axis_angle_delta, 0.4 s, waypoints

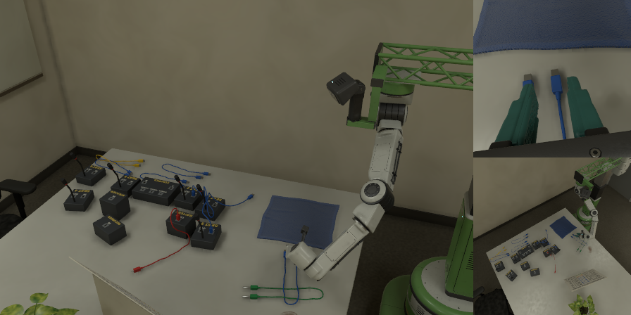R 584 369 69, 24 -74 -62, -96 -28 -4, 34. Base. Camera 279 1703 1314, 33 -79 -51, -93 -36 -3

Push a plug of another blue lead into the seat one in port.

position: -0.4 0.5 -0.8; rotation: -0.40 0.90 0.18 2.1
base: 0.0 0.0 0.0
